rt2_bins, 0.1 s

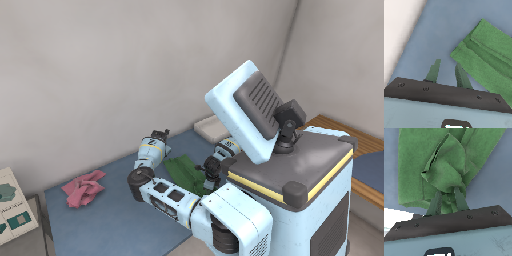R 352 9 34, 7 -5 -100, 53 -85 8, 31. L 675 108 113, 38 -23 -90, -89 -34 -29, 36. Base. Camera -112 508 911, 64 -51 -57, -61 -79 2

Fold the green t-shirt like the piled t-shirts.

0 128 128 128 128 128 128 184 128 128 128 128 128 128 170 128 128 128
